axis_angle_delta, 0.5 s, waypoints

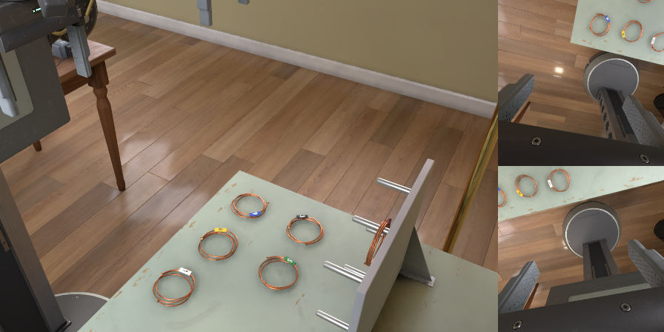R 317 31 410, 0 0 -100, 0 -100 0, 110. L 356 391 408, 0 0 -100, 0 -100 0, 110. Base. Camera 835 -303 720, -41 66 -63, 85 53 0

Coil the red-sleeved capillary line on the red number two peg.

right position: -0.1 0.0 0.0
left position: -0.6 0.6 -1.8; rotation: -0.43 -0.88 -0.18 6.8; gripper: 7.0
base: 0.0 0.0 0.0
